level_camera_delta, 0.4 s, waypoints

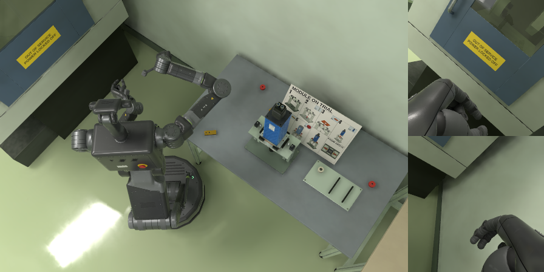R -372 1637 1071, 15 98 12, -35 -6 93, 46, tips 15 16 124, 24 77 125, 6 77 125, -10 41 66, -21 39 59. L -663 1748 1060, -3 24 97, 100 1 2, 3, tips 15 -33 124, 16 -60 125, 6 -44 74, -10 -40 66, -22 -39 59. Base. Camera 2026, -10 92 37, 99 10 0

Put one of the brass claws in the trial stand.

R558564510491559504499t500500500i500501500m500500500r500499500l500500500 L500500500500500500501t500500500i500500500m500500500r500500500l500500500
